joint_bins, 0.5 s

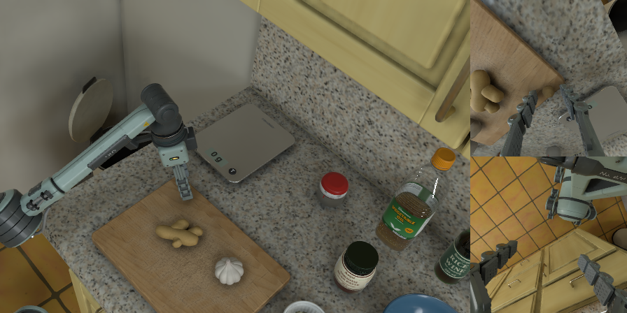R joints 154 45 -101 104 -36 112 -114, 333 -170 919, 0 0 -100, 0 100 0, 116. L joints 135 -22 103 54 63 107 159, 615 271 956, 21 4 -98, -22 97 0, 49. Torso joints 33. Camera 647 -410 1860, 6 64 -76, 99 3 11

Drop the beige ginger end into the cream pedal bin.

128 128 128 128 128 128 128 255 128 128 128 128 128 128 128 42 128
